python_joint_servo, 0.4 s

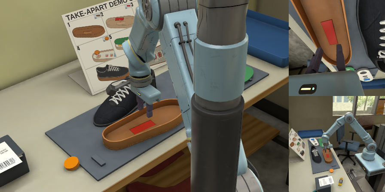R joints 21 38 0 102 -11 47 62, 546 -176 80, 1 2 -100, 100 -9 1, 37. Torso joints 506. Base. Camera -283 448 812, 66 -51 -56, -64 -77 -6
arm.servo_j([0.361, 0.659, 0.006, 1.781, -0.185, 0.816, 1.075])
arm.gripper.move(0.037)
torso.move(0.506)
base.move(0.000, 0.000, 0.000)

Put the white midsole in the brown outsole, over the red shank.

arm.servo_j([0.365, 0.660, 0.008, 1.780, -0.184, 0.818, 1.070])
base.move(0.000, -0.007, 0.000)
